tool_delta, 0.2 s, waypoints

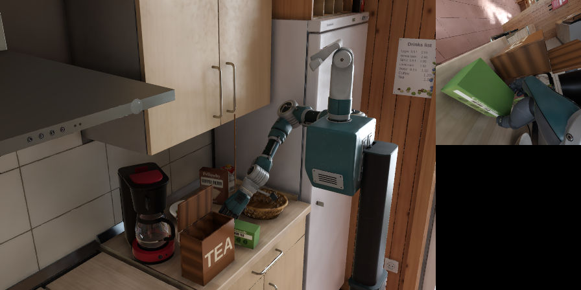R 30 911 1555, -36 90 22, -51 0 -86, 63, tips 17 13 126, 23 88 126, 4 94 125, -13 94 122, -28 96 107. Camera 985, -1 35 94, 100 2 0

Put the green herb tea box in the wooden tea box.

R472515428500500499486t501507500i500493500m500500500r500500500l500499501
